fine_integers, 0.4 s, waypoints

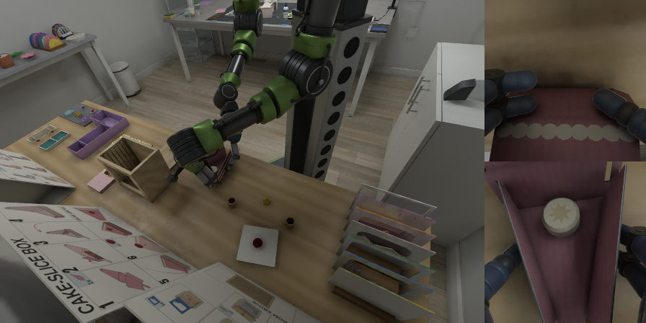R 391 108 24, 63 31 -71, 43 -90 0, 68, tips 0 -43 145, 12 45 147, -12 40 147. L 464 150 29, -18 -7 -98, 35 -94 0, 46, tips 0 32 129, 12 -31 130, -12 -31 131. Base. Camera 496 638 593, -23 -63 -74, -89 45 -10
39079,10829,2416,-26865,-6094,-11058,6832,0,-4282,14495,1151,4502,14686,-1152,4019,14658,46361,15040,2886,30452,5420,-2922,4573,0,3184,12947,1152,-3079,13030,-1151,-3119,13077,0,0,0

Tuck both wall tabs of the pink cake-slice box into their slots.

39149,10857,2426,-26858,-6088,-11084,6578,0,-4143,14473,1151,4366,14691,-1152,4008,14666,46152,14733,2811,30661,4766,-2785,4528,0,3134,12946,1151,-3102,13039,-1152,-3095,13117,21,2,-2
